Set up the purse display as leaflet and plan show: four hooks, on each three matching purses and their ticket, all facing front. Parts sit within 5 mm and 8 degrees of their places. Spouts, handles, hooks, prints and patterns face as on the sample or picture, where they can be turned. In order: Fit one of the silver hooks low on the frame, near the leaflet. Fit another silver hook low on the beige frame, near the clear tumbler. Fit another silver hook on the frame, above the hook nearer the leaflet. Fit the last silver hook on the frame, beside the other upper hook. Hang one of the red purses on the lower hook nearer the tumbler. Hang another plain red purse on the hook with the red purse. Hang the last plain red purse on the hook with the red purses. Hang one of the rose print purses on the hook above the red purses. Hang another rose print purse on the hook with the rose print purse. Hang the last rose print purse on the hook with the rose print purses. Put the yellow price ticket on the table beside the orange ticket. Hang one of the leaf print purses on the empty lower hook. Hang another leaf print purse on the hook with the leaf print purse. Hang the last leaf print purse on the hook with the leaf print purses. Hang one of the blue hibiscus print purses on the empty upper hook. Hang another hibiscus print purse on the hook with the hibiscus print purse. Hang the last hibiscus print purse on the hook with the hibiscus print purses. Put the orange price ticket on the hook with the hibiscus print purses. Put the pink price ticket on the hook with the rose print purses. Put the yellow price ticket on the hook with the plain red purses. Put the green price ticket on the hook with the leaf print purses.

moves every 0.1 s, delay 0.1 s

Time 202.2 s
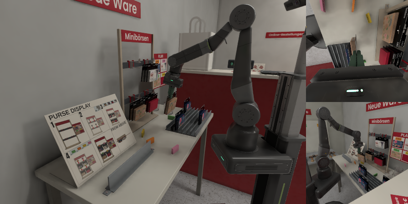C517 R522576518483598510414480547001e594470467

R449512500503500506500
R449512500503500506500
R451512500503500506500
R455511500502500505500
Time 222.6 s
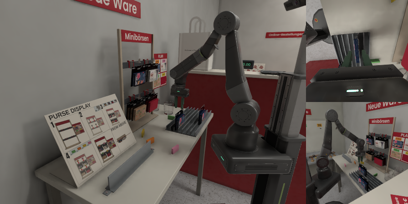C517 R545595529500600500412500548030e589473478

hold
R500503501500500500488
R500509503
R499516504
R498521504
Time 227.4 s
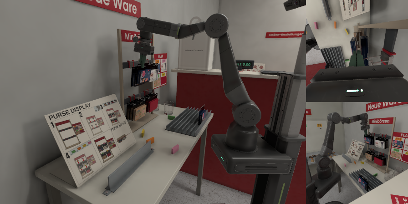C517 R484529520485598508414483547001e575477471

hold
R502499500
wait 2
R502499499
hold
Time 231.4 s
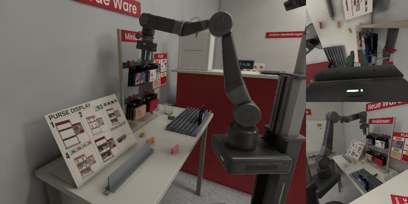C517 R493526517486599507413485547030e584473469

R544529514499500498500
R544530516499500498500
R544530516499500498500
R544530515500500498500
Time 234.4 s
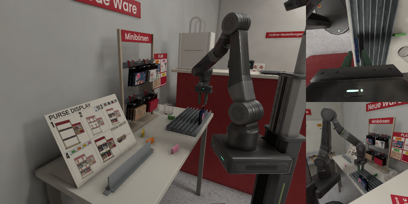C517 R589595552500600500412500548030e603472486

hold
R499503501500500500488
R498509503
R498516504
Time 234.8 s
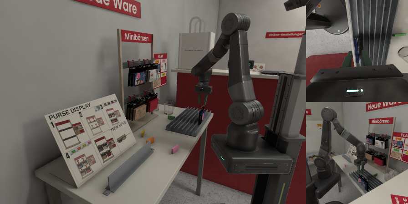C517 R589597553500600500412500548030e602473488

R498521503
R499522502
R500520500
R500515499
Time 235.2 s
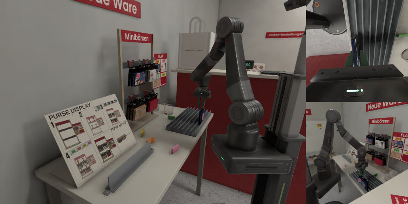C517 R588606554500600500412500548018e598476496

R500509499
R500504499
hold
hold
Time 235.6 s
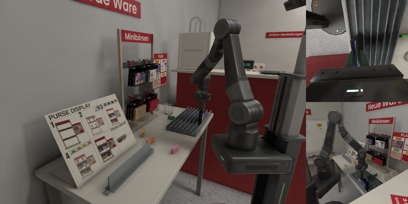C517 R588609554500600500412500548018e597477498

R500500499500501500482
hold
hold
R500499499
hold
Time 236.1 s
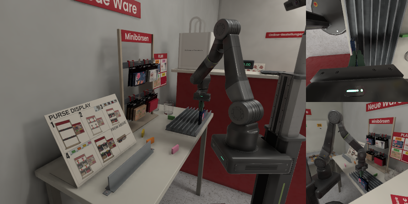C517 R588609554500600500412500548001e597477498

hold
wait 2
R500495499
R500490499
R499482499
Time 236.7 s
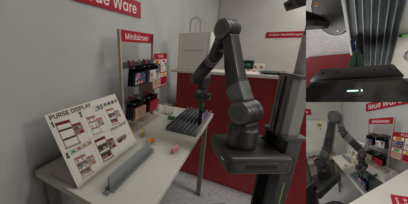C517 R588607554500600500412500548001e598476496

R497476498
R488472495501499500500
R478471492501500501500
R468470488501500501500
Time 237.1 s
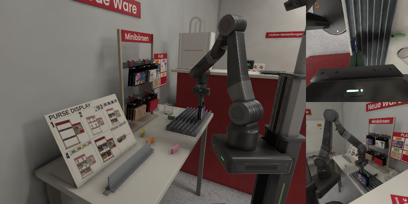C517 R583596552499600501412499548001e600473487

R460470486501500502500
R456470485
R456471485500500502500
R457471485501500503500
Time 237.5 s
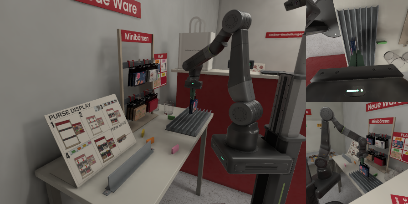C517 R565583546497600502412497548001e600471478

R457470485
R457470484501500502500
R457471485501500502500
R457470485501500503500
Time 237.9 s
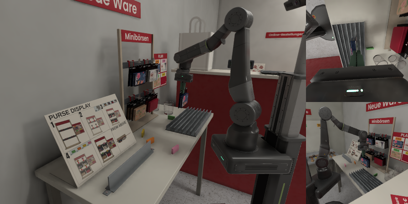C517 R546570540495600504412493548001e600470472

R457470485
R457470485501500502500
R456471485501500502500
R457471484501500503500
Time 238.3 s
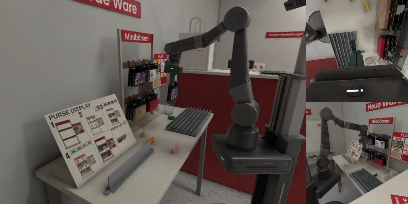C517 R526557534492600505413490548001e596470471

R457471485
R458470485501500502500
R457471485501500502500
R458470485501500503500
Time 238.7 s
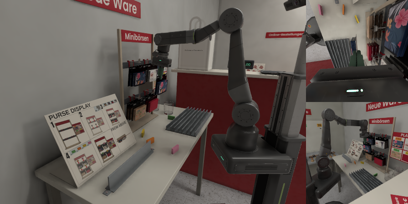C517 R507544527489599507413487548001e589472471

R458470485
R459471485501499502500
R462474487501499503500
R472480490
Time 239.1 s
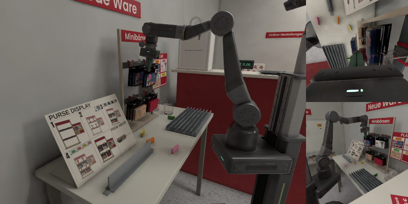C517 R489532521486599508413484547001e578475471

R483487493
R493493496
hold
hold
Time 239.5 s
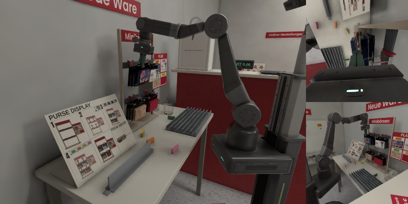C517 R484528520485599508413483547001e574477471

hold
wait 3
R503499500
hold
hold
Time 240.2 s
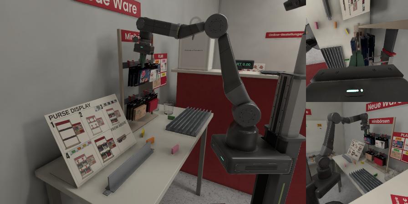C517 R484529520485599508413483547001e575477471

hold
R500499499
R499500500
R496501502
R493502504
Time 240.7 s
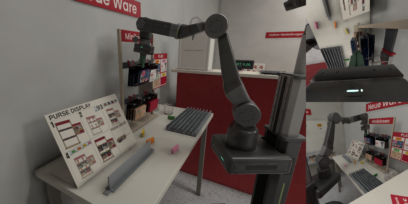C517 R484529520485599508413483547001e573478472

R492503504
R492504504
R493504504
R493504504
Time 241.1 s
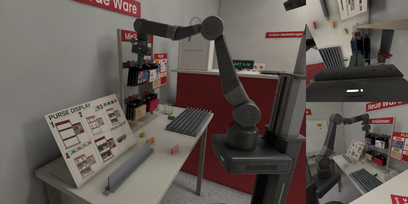C517 R480531522485599508413483547001e569480474

R493503504
R493503503
R495502502
R497500501
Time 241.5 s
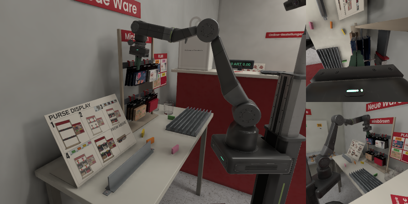C517 R476533524485599508413483547001e566482475

hold
R501499500
hold
hold
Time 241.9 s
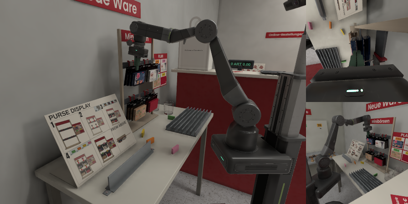C517 R475533525485599508413483547001e565482475

R501499499500500501513
hold
hold
hold
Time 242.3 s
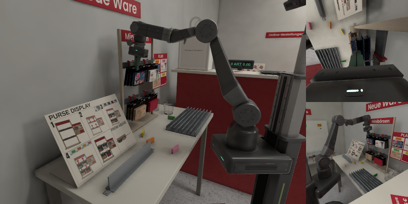C517 R475533525484598508413483547001e565482475

hold
hold
hold
hold
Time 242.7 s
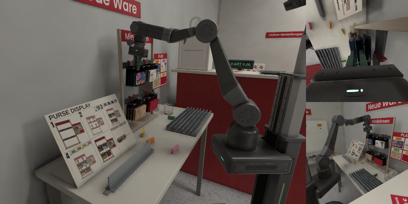C517 R475533525484598508413482547014e565482475

R502496498
R502490496
R503483494
R507479491
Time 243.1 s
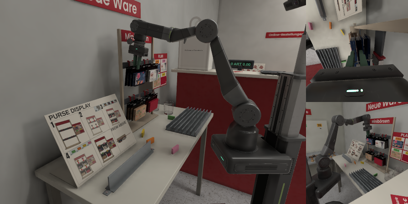C517 R476529524484598508413482547014e566482475

R516481487500498499500
R525486483500495499540
R530500480499491498540
R530514477498486498540
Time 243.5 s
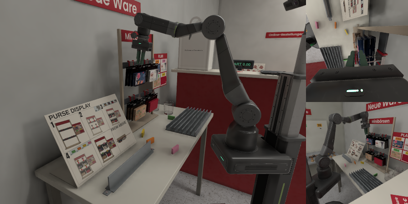C517 R485524517485599506410484540023e575477471

R523531477497483497540
R515543478497482497532
R510549480497482497500
R510549480497482497500
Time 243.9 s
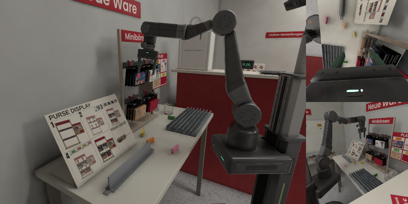C517 R492542508489599498402489515076e581474468

R510550480498481497500
R510550480498481497500
R510550480497482497500
R510550481497482497500
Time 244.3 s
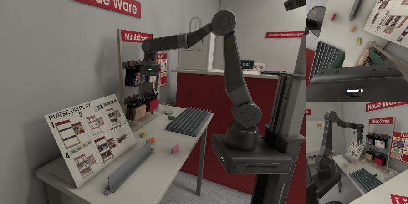C517 R496564499495600492401494488076e579475467

R510550481497482497500
R509550480498482497500
R507550482498482497500
R505550484497482497500
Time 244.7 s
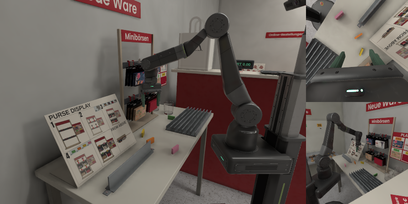C517 R499587491503599488408498461076e570479467

R501551486497481497500
R497552488498482497500
R495550489498483497500
R495546490497484498500
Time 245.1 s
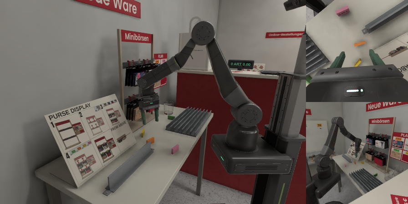C517 R498610485512598486422500437076e554488467

R497534493498488499500
R498521496499492499500
R500509498
R501502499500499500500
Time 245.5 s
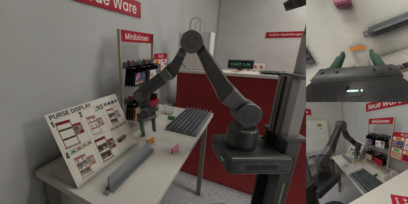C517 R497620483515598486431500427076e546494467

hold
hold
R501503499
R502507498
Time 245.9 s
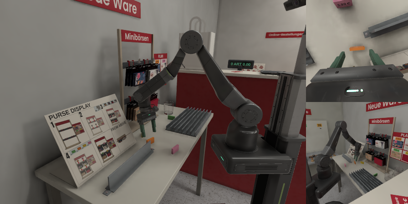C517 R497621483515598486431500427076e546495467

R503512498
R503516497
R503517497
R503516497
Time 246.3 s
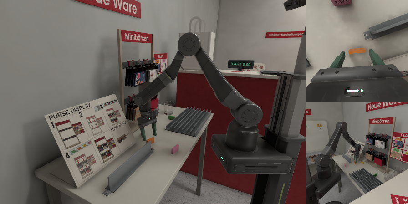C517 R498628482515598486431500427076e542498467

R503511498
R502507499
hold
hold
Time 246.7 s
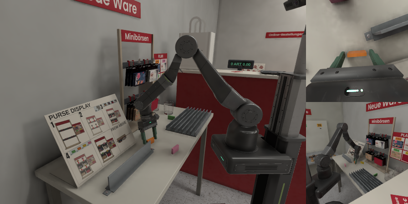C517 R498631482515598486431500427076e540499467

R501499500
hold
R501500500500500500460
R501500499500500500460
R501499499500500500460
hold
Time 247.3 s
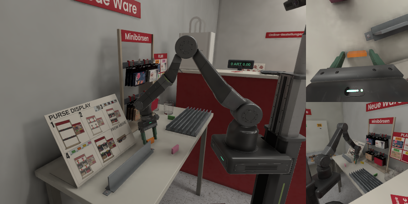C517 R498631482515598486431500427076e540499467

R501499500
R501499500500500500460
R501499500500500500490
R501499500500500501490
R501500500500500501490
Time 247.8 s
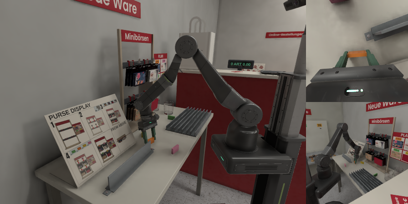C517 R498631482515598486431500427055e541499467

R501500500500500500500
hold
hold
hold
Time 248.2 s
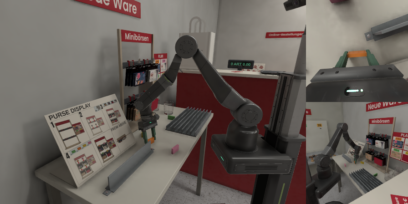C517 R499631482515598486431500427055e541499467

hold
R501496499
R500491499500501500500
R500483500500506500500
R500477500500510500500
R500472502500514501500
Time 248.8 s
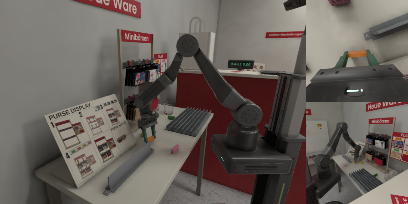C517 R498626482514598485427500431055e545496467

R499469504500517500500
R498469506499519500500
R497469507499519500500
R497469508500519500500
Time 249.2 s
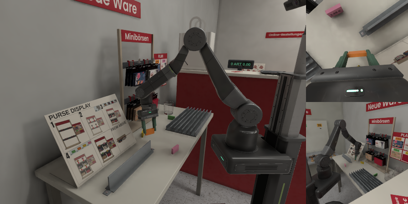C517 R497613484509598481412499453055e553489469

R496469508500519500500
R497470508500519500500
R497470508500519501500
R497469508499519501500
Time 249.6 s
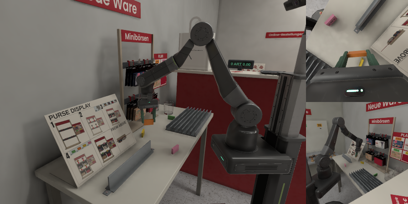C517 R496600488503598479402499480055e561484470

R497469508499519500500
R497470509500518500500
R496470508500518500500
R497469508500519500500
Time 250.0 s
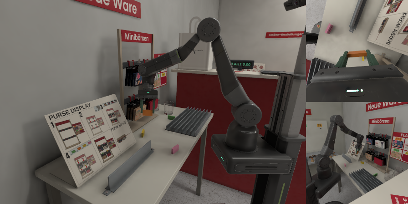C517 R494587492497598479400498509055e568480470

R497469509500519500500
R497469509500519501500
R497469508499519501500
R498469508499519500500
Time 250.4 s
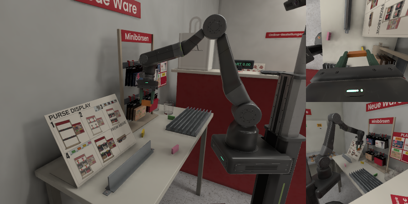C517 R492574496490598480407498537055e574477470

R498470509500518500500
R497470509500518500500
R497469509500519500500
R497469509500519500500
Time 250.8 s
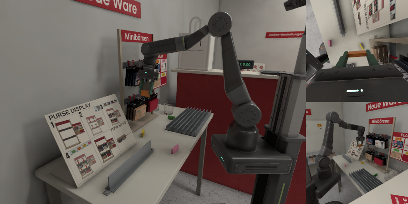C517 R490560500485597483421499562055e579475469

R497469508500519501500
R497470509500519501500
R498469509499519500500
R498469509499518500500
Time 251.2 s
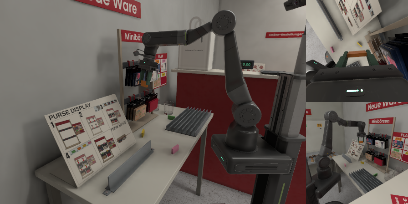C517 R488547504480597488443498582055e582474469

R498470509500518500500
R498470509500519500500
R497470509500519501500
R497469509500519501500
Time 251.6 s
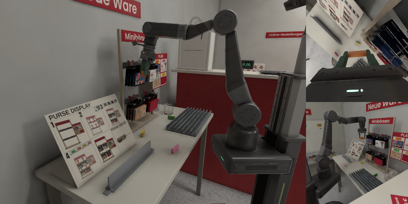C517 R487534508477597494468499595055e583474469

R498469509500519500500
R498470509500519500500
R498470509500519500500
R498471511500518500500
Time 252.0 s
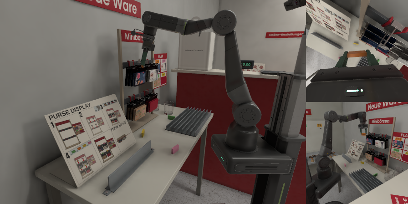C517 R485521512476597500497499600055e581474469

R497474512500518501500
R496482518500519501500
R494489523499519500500
R493495526499518500500
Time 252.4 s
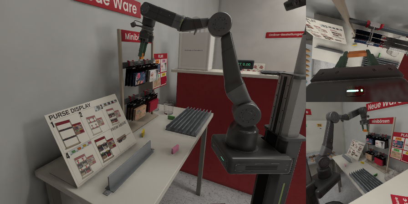C517 R484511519477597507526499597055e574477472

R492499526500517500500
R495499520501513501500
R498499512501508501500
R501498504
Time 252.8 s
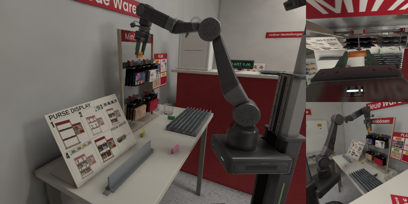C517 R480511530478597511546500589055e568481476

R501499500500501500500
hold
hold
R501500499
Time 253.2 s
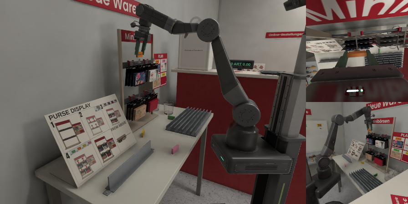C517 R480510530479597512548500588055e568481477

R501501499
R501504499500500501500
R501505499
R502505499501500501500
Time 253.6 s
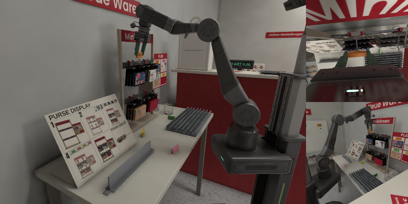C517 R480512530478597512548500588055e569480476

R501506499
R501506498
R501506499
R501506499
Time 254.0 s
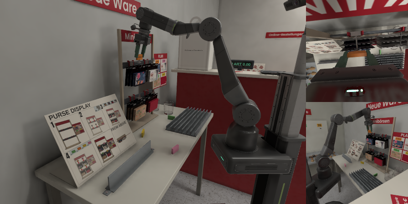C517 R480515530477597513548500588055e570480476

R501505499
R502503499
R502502499
hold
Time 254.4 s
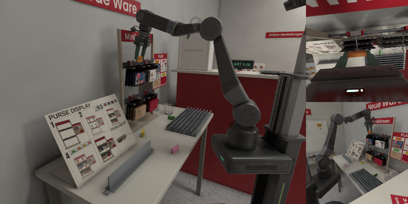C517 R480517530477597513548500588055e571479475

hold
R501499499
hold
R502499499500500500514
R502499499
hold
